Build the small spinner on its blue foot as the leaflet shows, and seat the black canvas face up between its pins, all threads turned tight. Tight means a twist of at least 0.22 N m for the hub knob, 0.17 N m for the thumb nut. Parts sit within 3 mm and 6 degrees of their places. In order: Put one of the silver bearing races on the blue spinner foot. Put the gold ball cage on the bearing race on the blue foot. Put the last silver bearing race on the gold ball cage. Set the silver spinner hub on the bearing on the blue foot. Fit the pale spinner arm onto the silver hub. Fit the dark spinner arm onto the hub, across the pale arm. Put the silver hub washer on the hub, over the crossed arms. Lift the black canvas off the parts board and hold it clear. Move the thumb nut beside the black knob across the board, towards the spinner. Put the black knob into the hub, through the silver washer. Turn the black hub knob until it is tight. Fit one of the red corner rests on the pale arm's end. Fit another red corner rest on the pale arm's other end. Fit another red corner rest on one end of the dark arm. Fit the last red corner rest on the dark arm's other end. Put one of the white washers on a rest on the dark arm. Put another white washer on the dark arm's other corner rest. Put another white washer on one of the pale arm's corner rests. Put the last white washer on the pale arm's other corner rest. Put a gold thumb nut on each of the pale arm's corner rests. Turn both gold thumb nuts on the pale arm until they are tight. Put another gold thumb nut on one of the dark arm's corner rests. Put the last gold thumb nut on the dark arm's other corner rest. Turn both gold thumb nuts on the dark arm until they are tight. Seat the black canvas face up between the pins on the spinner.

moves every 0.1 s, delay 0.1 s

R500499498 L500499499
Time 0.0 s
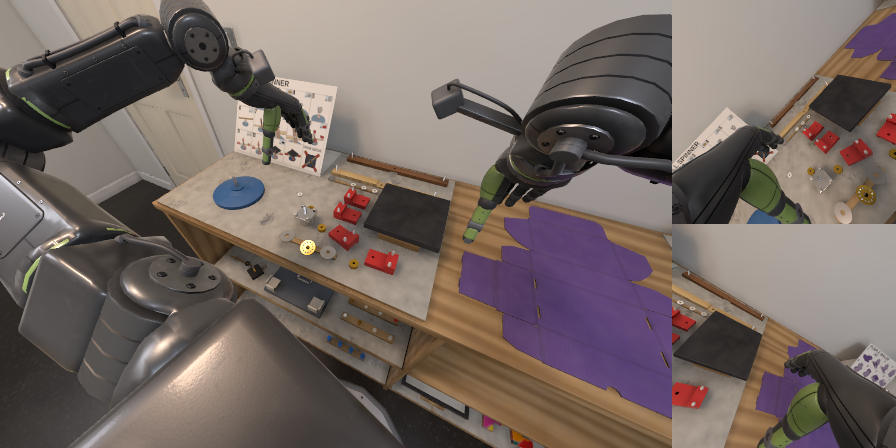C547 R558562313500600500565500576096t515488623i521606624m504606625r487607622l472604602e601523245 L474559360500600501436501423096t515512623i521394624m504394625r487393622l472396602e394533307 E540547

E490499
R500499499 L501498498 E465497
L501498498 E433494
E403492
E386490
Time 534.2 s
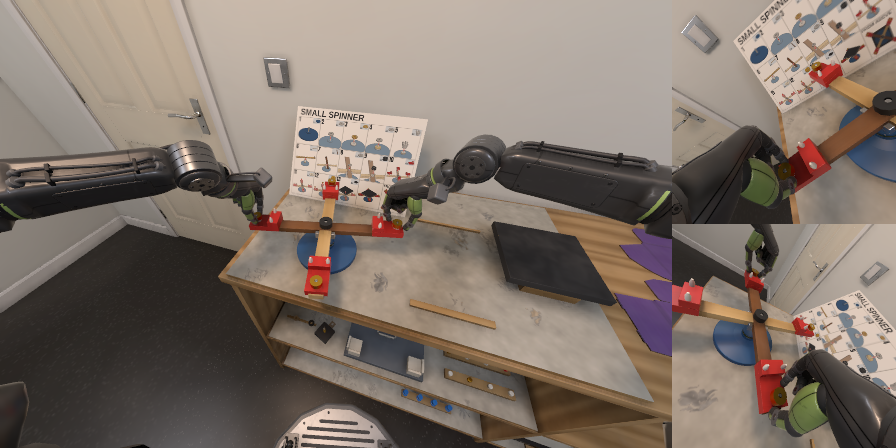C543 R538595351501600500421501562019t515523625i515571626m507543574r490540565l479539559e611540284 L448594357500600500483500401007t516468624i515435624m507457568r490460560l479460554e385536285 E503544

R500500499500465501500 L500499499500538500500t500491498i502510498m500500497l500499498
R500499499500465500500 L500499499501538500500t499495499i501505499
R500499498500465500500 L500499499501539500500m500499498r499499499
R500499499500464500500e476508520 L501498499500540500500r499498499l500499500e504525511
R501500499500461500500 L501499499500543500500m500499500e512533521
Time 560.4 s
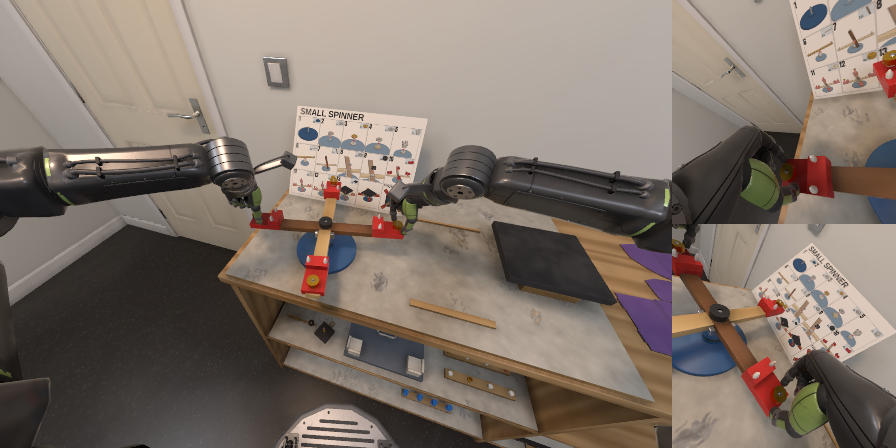C544 R538595349500600500471500596020t515523624i515572626m507544569r490541560l478541554e611544285 L448593358501600501543500410020t515477625i515429625m506457574r490460566l478461559e394536294 E503544

R498499499500520500500m500500502r500499505l500500503
R498499499500522500500m500500502l500500502
R499499499501512500500r500500502
Rr500500501
Rm500500501l501500501
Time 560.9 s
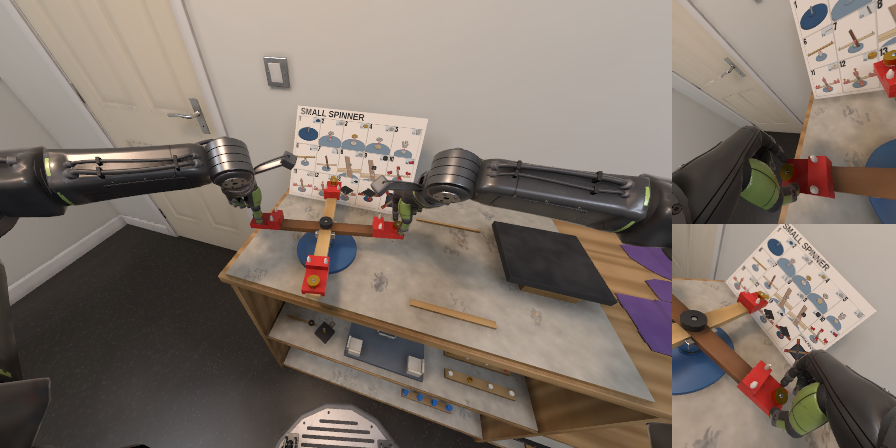C544 R538595349500600500495500600019t515523624i515571626m507544573r490540565l478539559e608543288 L448594358501600501543500410020t515477625i515429625m506457574r490460566l478461559e394536294 E503544

hold
Lt500501500i500498501
Lt499508501i501490502m500499511
Lt499520502i503478502m499488533
Lt500529499i506475500m498458547
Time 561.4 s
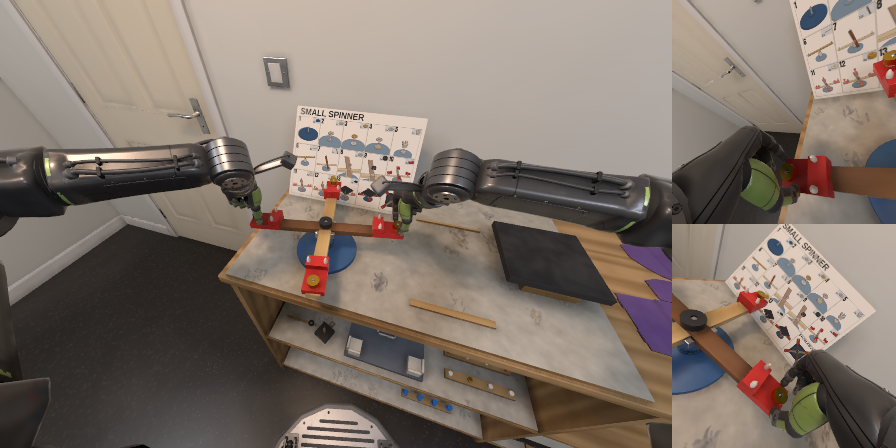C544 R538595349500600500495500600019t515523624i515571626m507544574r490540566l479539560e608543288 L448593358501600501543500410028t515482625i516422627m506457581r490460566l478461559e394536294 E503544

Lt501526497i505479498m499447538
Li506487497m502451517
Lm502473502
Lm501488499
Lm500496499
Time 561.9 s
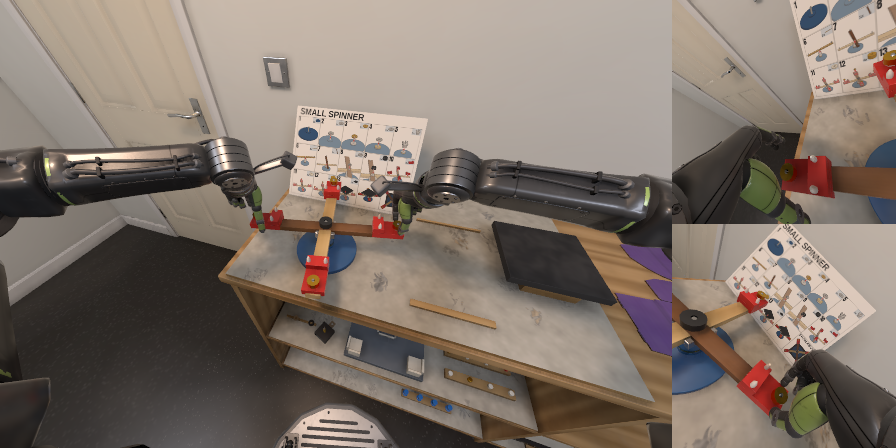C544 R538595349500600500495500600019t515523624i515571626m507544574r490540566l479539560e608543288 L448593358501600501543500410096t515512623i524395625m506396626r490460566l478461559e394536294 E503544

hold
Rt500499500i500502500m499500501
Rt500492502i501510502m499500510
Rt500479502i503522502m498509532
Rt501472500i507528499m498537547
Rt501474497i506522497m500559538
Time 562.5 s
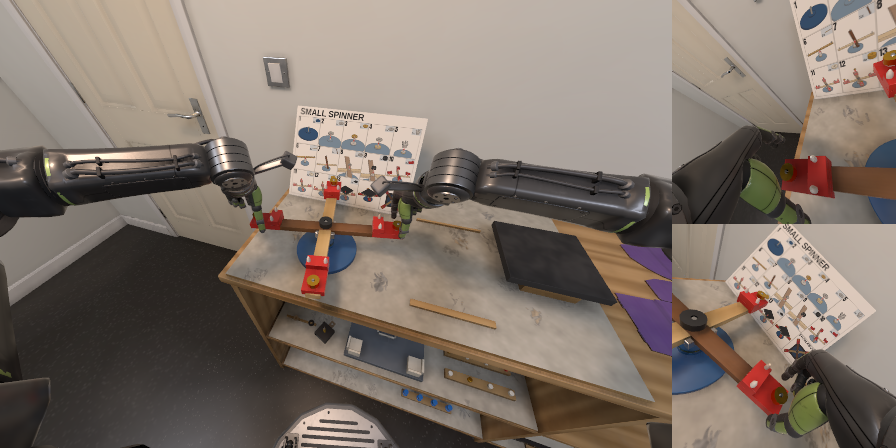C544 R538595349500600500495500600043t514509626i517588628m505547597r490540566l479539560e608543288 L448593358501600501543500410096t516512623i524394624m506394625r490460566l478461559e394536294 E503544

Ri505512497m502545518
Ri503506498m502527502
Rt500497499m501512499
Rm500507500
hold
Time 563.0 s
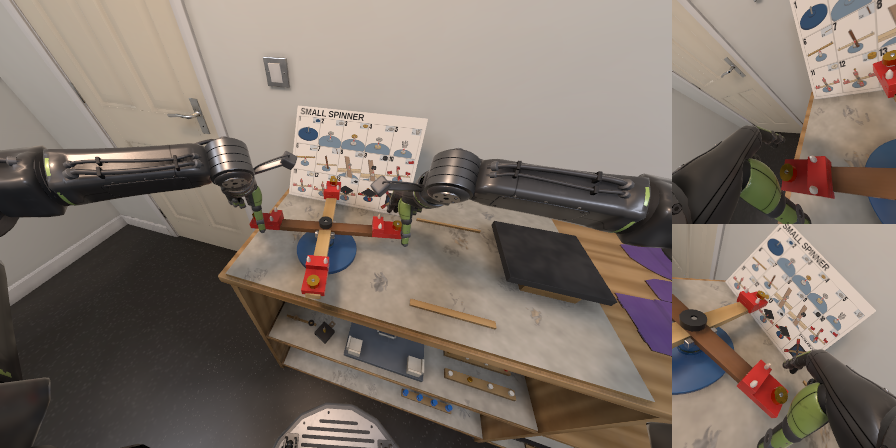C544 R538595349500600500495500600096t515488623i524603625m506605625r490540566l479539560e608543288 L448593358501600501543500410096t516512623i524394624m506394625r490460566l478461559e394536294 E503544

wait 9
Rt500508502i500497500m500495500 Lt499492501i500504501m500505500
Rt500517502i500490500m500488500 Lt499484501i500512501m500512500
Rt500516501 Lt500485501i500513501m500512500
Rt500511500i500494499m500488500 Lt500488500i500511500m500512500
Rt500509499i500492499m500488500 Lt500487500i500510500m500512500
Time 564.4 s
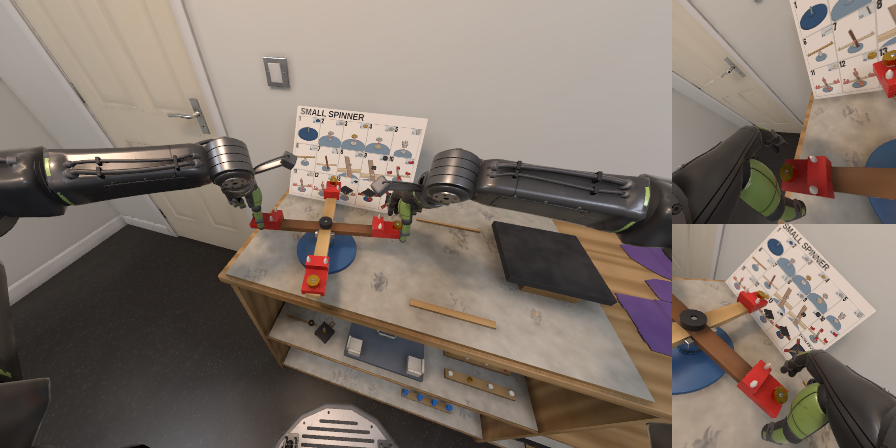C544 R538595349500600500495500600075t515504625i523592626m506595625r490540566l479539560e608543288 L448593358501600501543500410075t515497624i524407626m506406625r490460566l478461559e394536294 E503544

Rt500513500i500490500m500488500 Lt500486500i500510500m500512500
Rt500513500i500490500m500488500 Lt500486500i500510500m500512500
Rt500511500i500489500m500488500 Lt500490500i500511500m500512500
Rt500508500i500489500m500489500 Lt500498500i500511500m500511500
Rt500502500i500495500m500495500 Lt500498500i500506500m500505500
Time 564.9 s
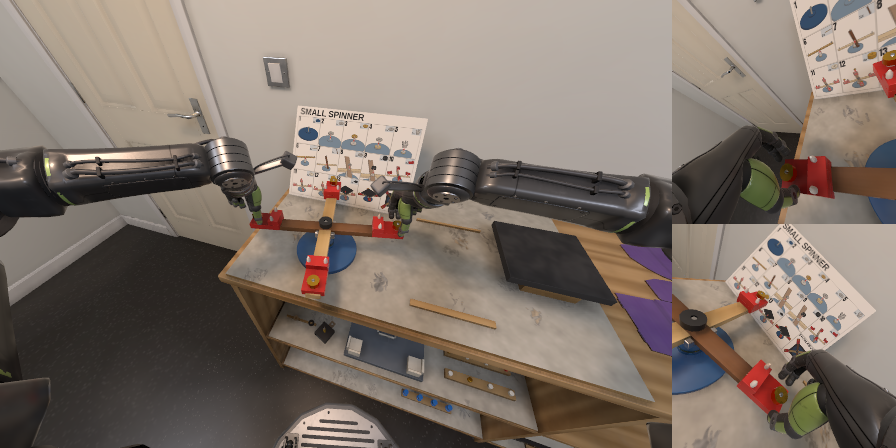C544 R538595349500600500495500600041t515520624i523578626m506576626r490540566l479539560e608543288 L448593358501600501543500410040t515479625i524424626m506425625r490460566l478461559e394536294 E503544

Rt500502500i500495500m500497500 Lt500500499m500501500
Rt500502499i500497499m500497499 Lt500493499i499503499m500502499r500500499
Rt500501500i500497500m500498500 Lt500499500m500501500r500501500
Rt500504499i500497499m500497499l500500499 Lt501494499i500505499m500504499r500500498l501500499
Rt499500500i500499500m500501500l500499500 Lt500502500i501500500m500500501r500500501l501500500
Lr500500501
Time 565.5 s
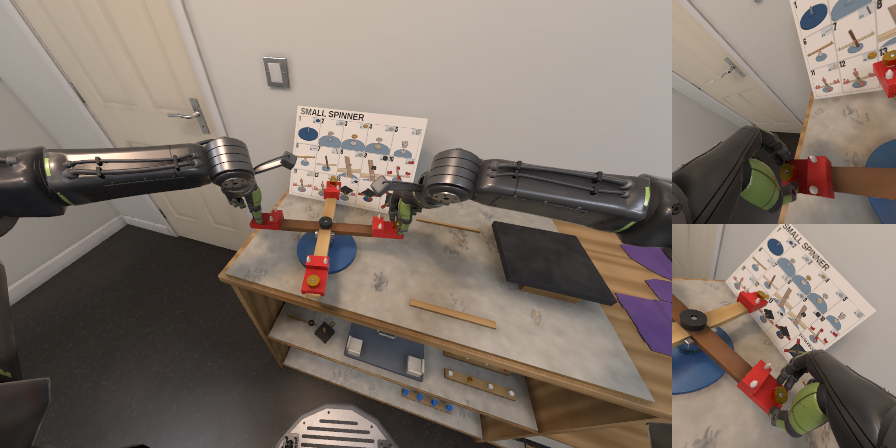C544 R538595349500600500495500600029t515525624i523569625m506569625r490540566l479539559e608543288 L448593358501600501543500410028t515474624i523432625m506431625r490460565l479461559e394536294 E503544

R500499499500499500500t500498501 Lt500503501r500500501l500500501
R500499499500488500500i500501500
R500499498499476500500l500501500 L500499498
R500499498500470500500e510502490
R500499499500470500500
R501498500501478500500
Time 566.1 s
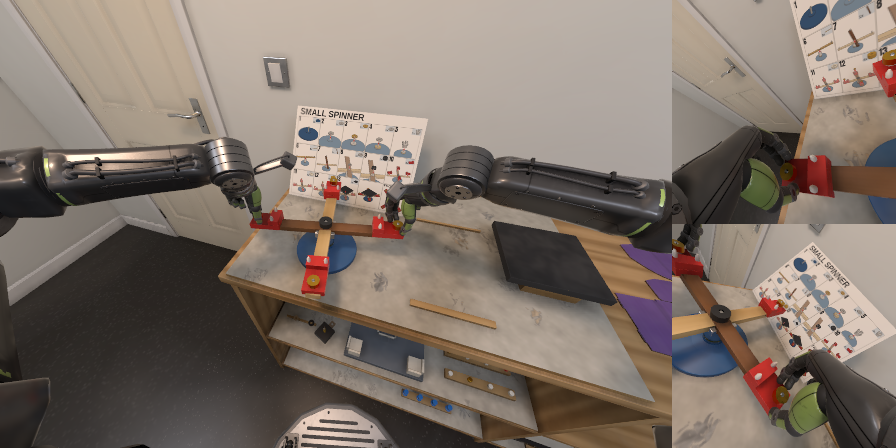C544 R537595348500600499466501594033t515523625i523570625m506571625r490540566l478539560e611545285 L448594358501600501543500410032t515477624i524430625m506429626r490460566l479461560e393536294 E503544

R500498499501487500500 L500499499
R500499499500494500500
hold
hold
hold
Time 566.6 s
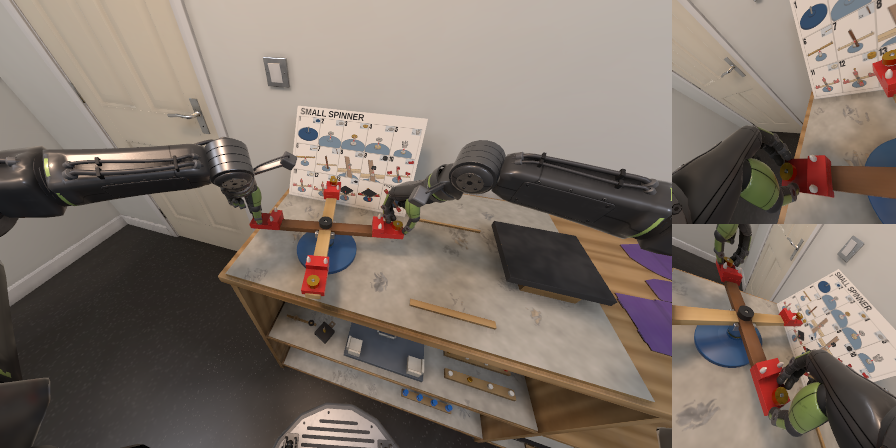C544 R538595349500600500445500584033t515523625i523571625m506571625r490540566l478539560e613546283 L448594358501600501543500410032t515477624i524430625m506429626r490460566l479461560e393536294 E503544

hold
hold
R499499498 L499499499
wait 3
Lt500494500i500504500m500506499
hold
L500498499500501500500m500506500
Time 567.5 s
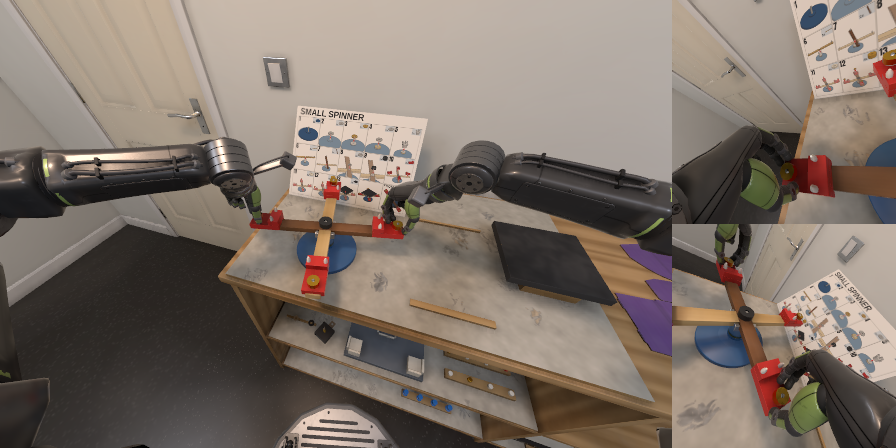C544 R537595348500600500445500584033t515523625i523571625m506571625r490540566l478539560e613546283 L448594358501600501543500410027t515474624i524432625m506432625r490460566l479461560e393536294 E503544

L500498499500502500500t500495500i500504500m500505500
L500499499500504500500i500504500m500505500
L500499499500508501500t500501500i500504500m500505500
L500499499500514500500t500495499i499501500m500502499
L500499499500519500500t501485495i499505498m500505497r500500498l500500498
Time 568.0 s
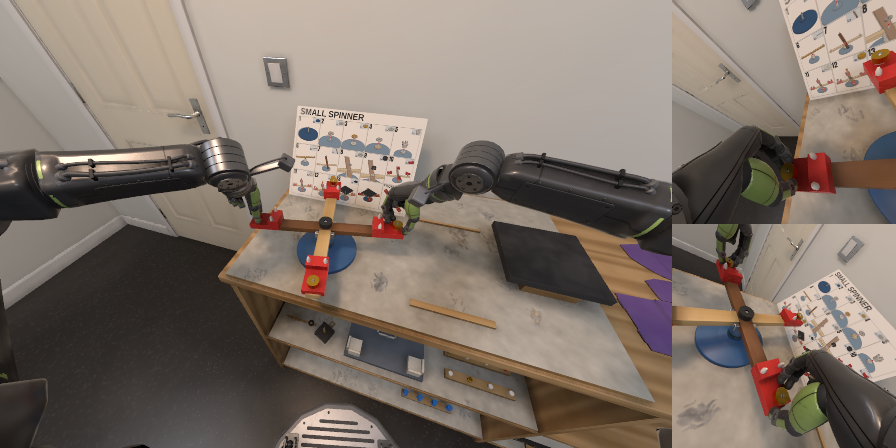C544 R537595348500600500445500584033t515523625i523571625m506571625r490540566l478539560e613546283 L448593358500600500534500406019t516472625i524437625m506439626r490460566l479461560e392537293 E503544

L500499498501523500500t501477492i498508497m500507496r500500497
L500499498501526500500i498509497m500508496r500500497l501500497
L500499499500528499500t499480493i498511497m500510496r500500497e487504486
L500499499500528499500t498479492i498513496r500500497l501499497
L501498499500528500500r500500497
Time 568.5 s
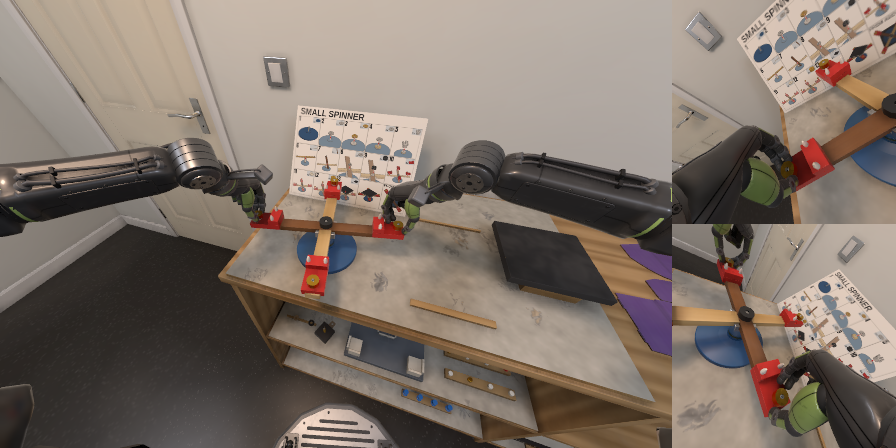C544 R537594348500600500445500584033t515523625i523571625m506571625r490540566l478539560e613546283 L448593358501600501488501401015t519468624i523435625m506439625r490460562l479461556e385539286 E503544

L501499499500528500500t497478492r500500497l500500498
L501499499500528500500t496478492r500500497l500500498
L501499498500528500500
L501499498500528500500
L501499498501528501500t494478492i499513496r500499498l500499498
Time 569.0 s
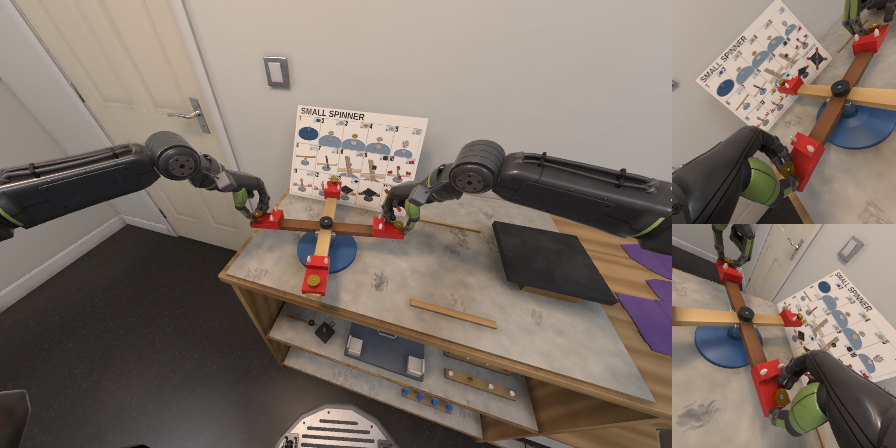C544 R537594349500600500445500584033t515523625i523571625m506571625r490540566l478539560e613546283 L447593358501600500441501420015t520467624i523435625m506440625r490460558l479460553e382543283 E503544

L502499498501528501500e506504509
L502499498500527500500t491478492
L501499498500520500500t490478491r499498499l500499499
L502499498500513500500
L502499498500509500500m500503499
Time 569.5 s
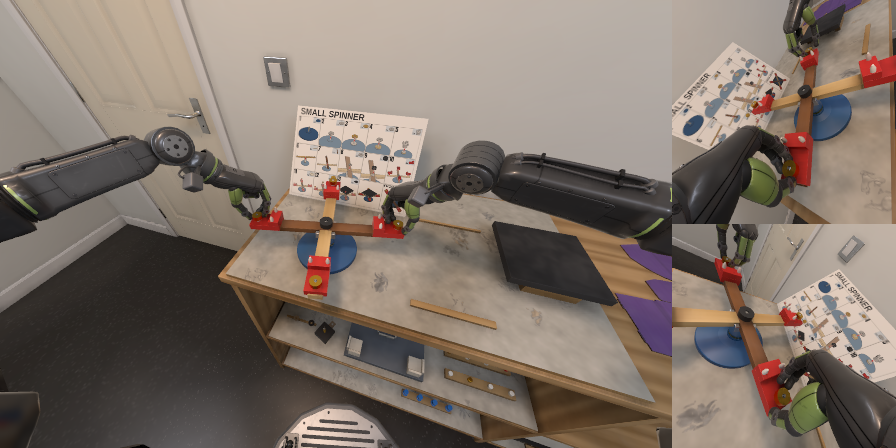C544 R537595348500600500445500584033t515523625i523571625m506571625r490540566l478539560e613546283 L447594358501600501412501452012t514467624i524435625m506444623r490458556l478459551e384546285 E503544

L502499498500508500500t499479492r500499500
L501499498500508501500t506489497m500503499
Rm500498500 L500499498500507501500t509489497m500505498
L499499499500504501500m500507497
Rm500496499 Lt507488496i498508498m499508497
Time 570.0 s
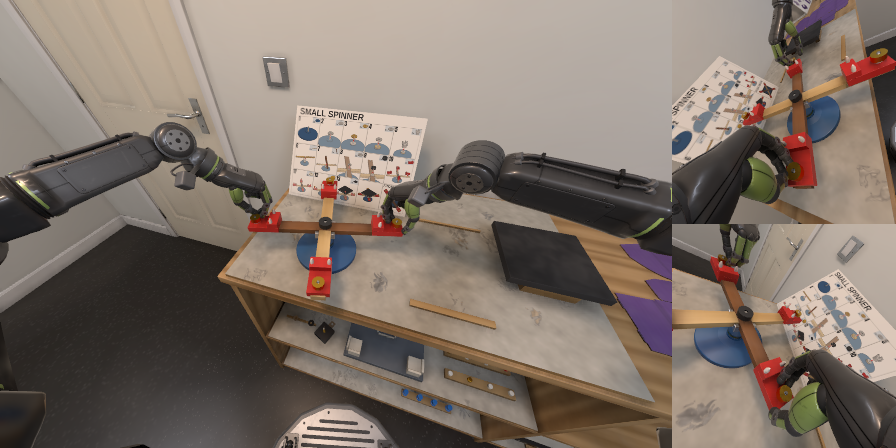C544 R537595348500600500445500584034t515523625i523571625m506573626r490540566l478539560e612546283 L448593358501600501407501464000t510455620i523442624m506445623r490457556l478458551e385548288 E503544

Rm501495499 Lt507488495i498509497
L499499497500500500500
Rm500495499 Lt507487495i499510497m500509496
Rm500494499
L499499498
Rm500494499 L498494498t506486495i498510497m499509496
Rm500494499 L498487498t506486494
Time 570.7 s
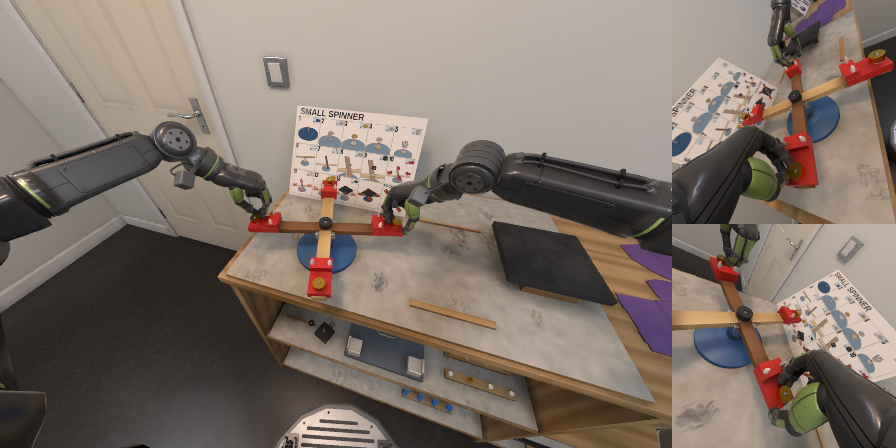C544 R537595348500600500445500584033t515523625i523571625m507572626r490540566l478539560e613546283 L448593358501600501406501465000t511454621i524442625m507445624r490457556l478458551e385548288 E503544

Rm499494498 L498479498t506486494i498511496m499510495
L498474498t505487494i498512496m499511495e502488500
L499483498t503489495i499507497
Rm500501501 L501494499t501510504i501497502m500499501r500501502l501501502
Rm500504501 Lt501506504i501501501m501503501r500503510l501503509
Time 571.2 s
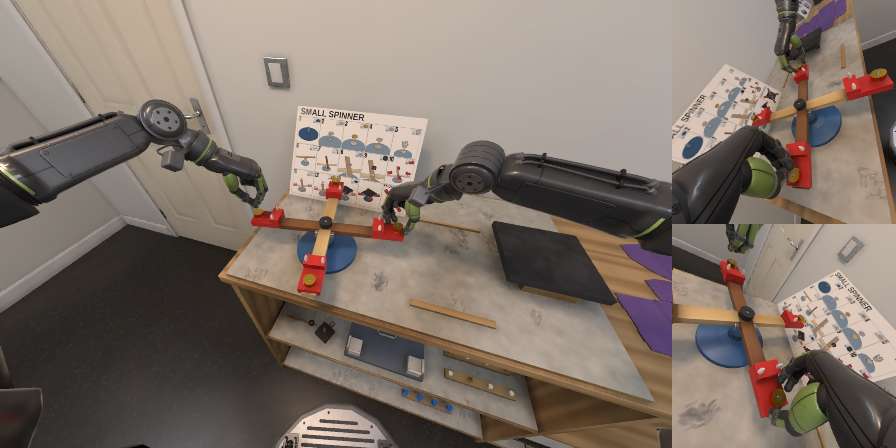C543 R538594348500600500445500584030t515523625i523571625m506566624r490540566l478539560e613546284 L447584358501600501406501465000t514452620i523447624m505446624r490457556l478458551e386544288 E503544

hold
L500499499t500500501i500505500m500504500
Lt501495498i499503499m500503498
L501499499500493500500t501498499i499499500m500500499
L501499500500483500500t500508500i502488501m500491500
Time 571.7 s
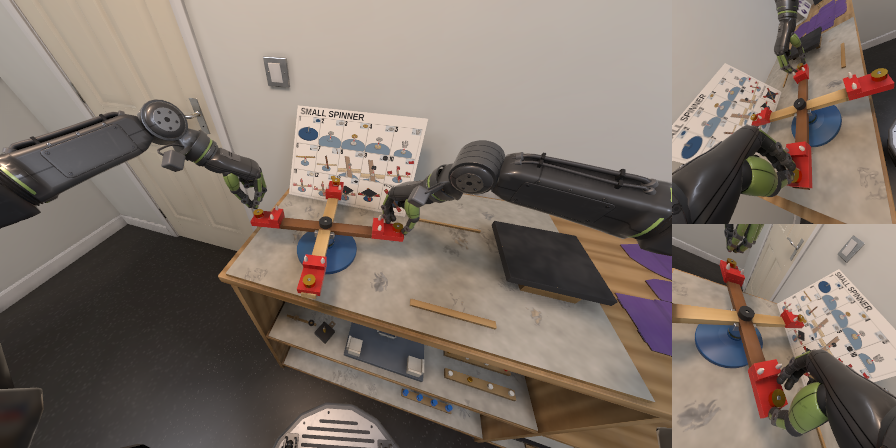C544 R537595348500600500445500584032t515523625i523571625m506570625r490540566l478539560e613546283 L447585358501600500407501464000t515457624i524448625m506448625r490460566l479461559e386544288 E503544

L501499501500473500500t500518501i501486501m500486500
L501498501500467500500t500519501i500485500m500483500
L501499501501464500500
L501499501501463500500e500486496
L501500501500463500500
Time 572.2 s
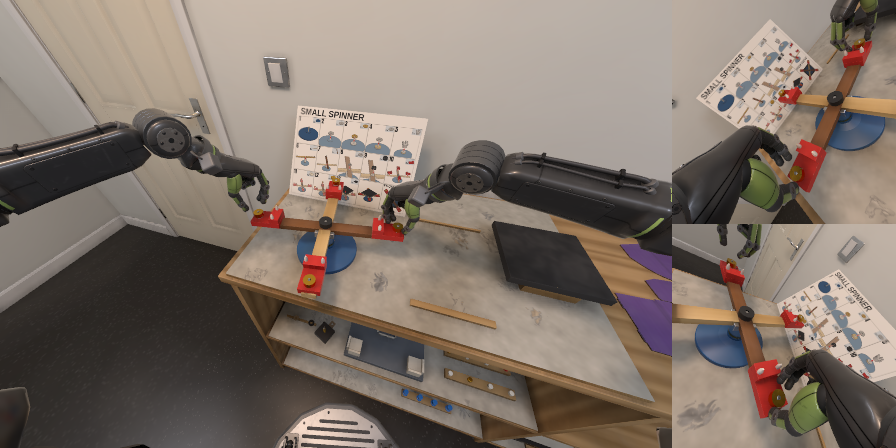C543 R537595348500600500445500584032t515523625i523571625m506570625r490540566l478539560e613546284 L448585359500600501441501419031t515476625i524430626m507430625r490460566l479461559e383541284 E503544

L501500501500463500500i500499500
L501501501500464500500
L501500501500466500500e514488512
L501501500500471500500
L501500500500479500500
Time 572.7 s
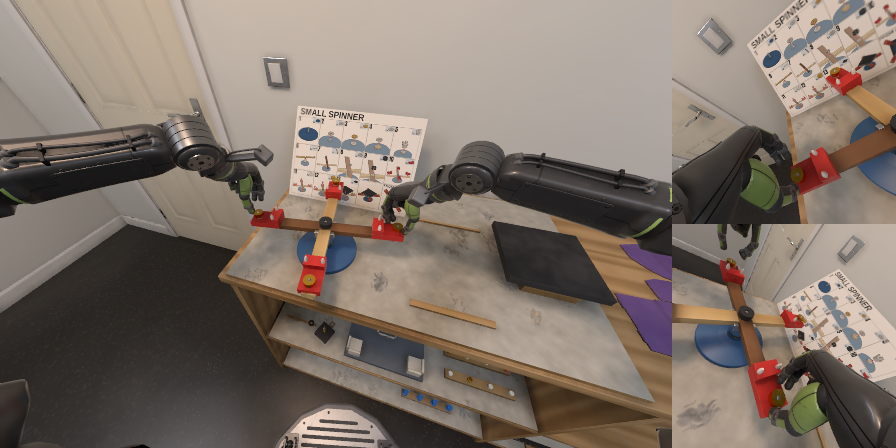C544 R537595349500600500445500584032t515523625i523571625m506570625r490540566l478539560e613546284 L448586360500600501502501400034t515478625i524429626m507429625r490460566l479461559e387534287 E503544

L500500500500488500500
hold
L500500499500499500500
hold
hold
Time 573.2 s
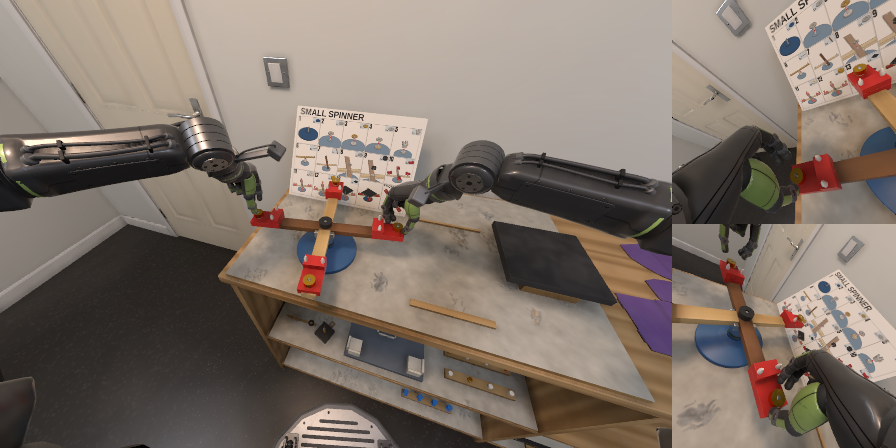C544 R537595348500600500445500584032t515523625i523571625m506570625r490540566l478539560e613546284 L448586360500600501518501402034t515478625i524429626m507429625r490460566l479461559e390532290 E503544

L501503498500499500500
L501510498500497499500
L501514498500497500500
L500513499
L500509499
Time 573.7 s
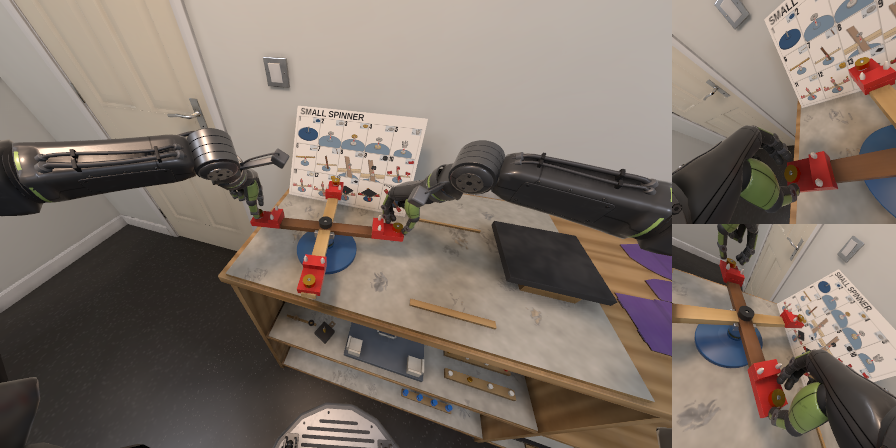C544 R537595349500600500445500584032t515523625i523571625m506570625r490540566l478539560e613546284 L448591360500600501521501402034t515478625i524429626m507429625r490460566l479461559e391534291 E503544

L500505499e501500501
L500503499e501497500
Le500499500
hold
hold
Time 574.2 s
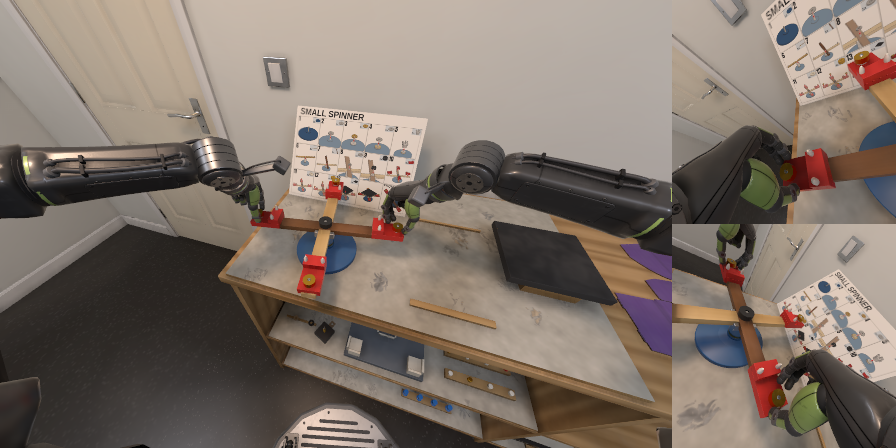C544 R537595348500600500445500584032t515523625i523571625m506570625r490540566l478539560e613546284 L448594360500600501521501402034t515478625i524429626m507429625r490460566l479461559e391534291 E503544

L500498498t500496500i500503500m500502500
Lt500493500i500506500m500505500
L501498499500501499500i500506500
Lt500494500i500506500m500505500
L500499499500504500500t500495500i500506500m500505500
L500499499500508500500t500494500i500506500m500505500
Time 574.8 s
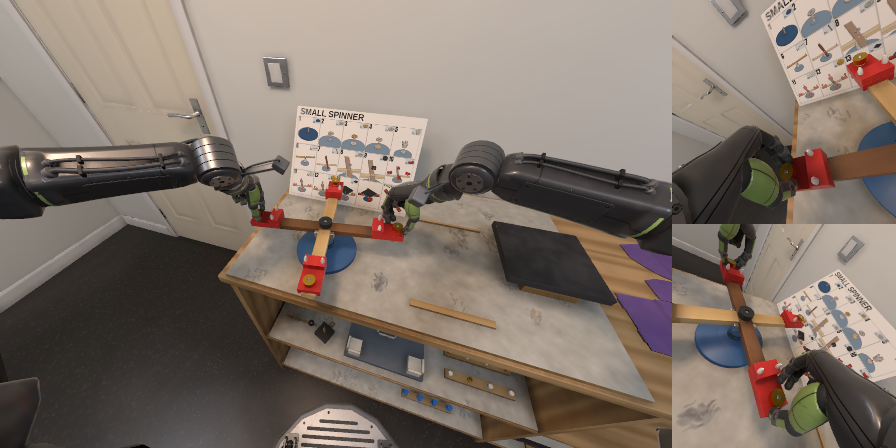C544 R537595348500600500445500584032t515523625i523571625m506570625r490540566l478539560e613546284 L448593360501600500520500402021t515471625i524436626m507434625r490460566l479461559e391535291 E503544

L499499499500514500500t500497499i500502499m500501499
L499499499500520500500t500488496i499505498m500504498r500499499l500499499
L500499499500524500500t501479492i498509496m499508496r500500497l500500497
L499499499501526500500t500475490i498513495m499511495l501500497
L499499499501528500500t499477491r500500497l501500497e491505491
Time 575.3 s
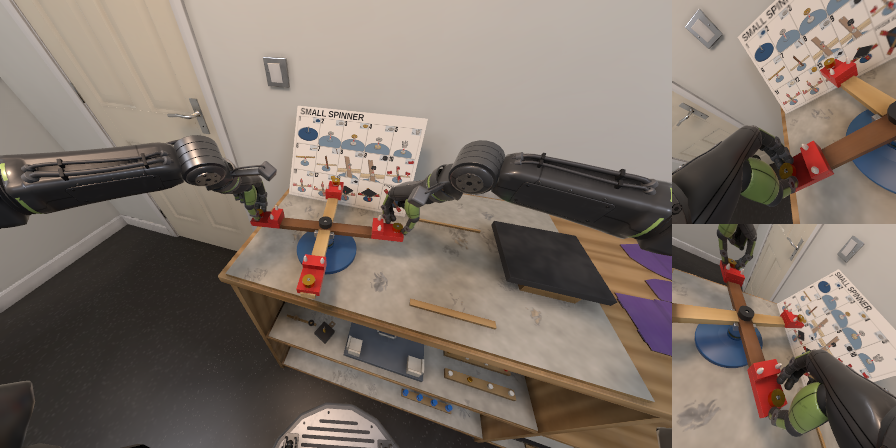C544 R537595348500600500445500584032t515523625i523571625m506570625r490540566l478539560e613546284 L448593360500600500491500400016t518468624i524438626m506436625r490460565l479461558e386537287 E503544

L500498499500529500500t497478491i498514495m500510496r500500497l501499497
L499498499500528500500t495478491r500500497
L500499499500527499500t493479492r500500497l500500498
Rt500501499 L500499499500521500500t490480492r500499497l500500498
L500498499501514500500
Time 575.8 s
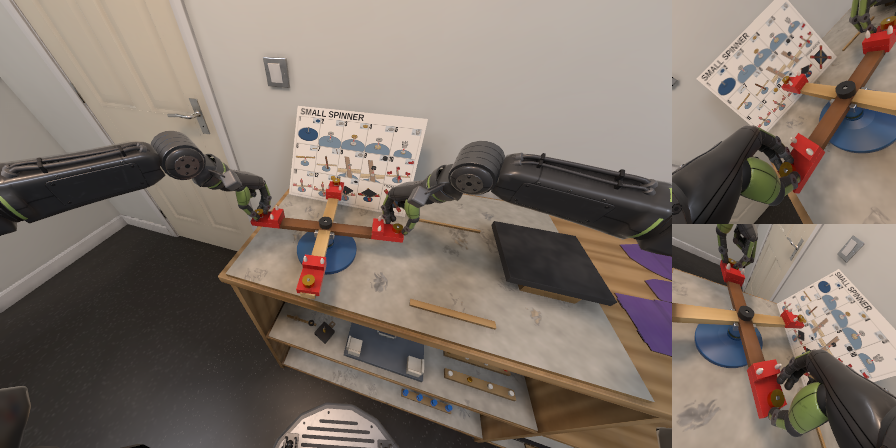C544 R537595348500600500445500584033t515522625i523571625m506570625r490540566l478539560e613546283 L448594360501600500443500418012t524465623i525438625m505438624r490460560l479460554e383541284 E503544

Rt500502499 L501498498501511500500t486480492r500499498l500499498
L501499498500498500500
Lt485480492r500499498
Rt500502500
Lt485479491r499499499l500499499
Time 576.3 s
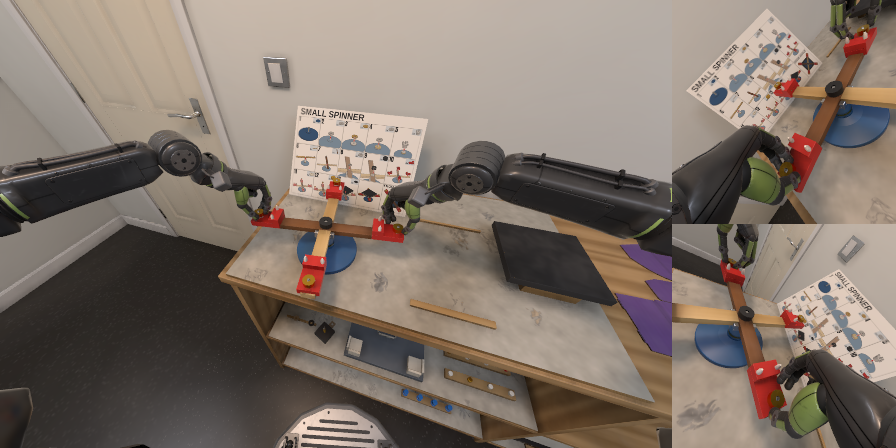C544 R537595348500600500445500584033t515522624i523571625m506570625r490540566l478539560e613546283 L448594360501600501437501423012t524466624i525438625m505439624r490459557l479459552e383542284 E503544

hold
R500499498 Lt490485494i498510497m501506497
R500500494t500503500 L501499499t503495498i499503499m500502499r501500500l500501500
R500500491 Lt507500500i500499500m500499500
R501500493t501501500 Lt506502500i500497500m500496500
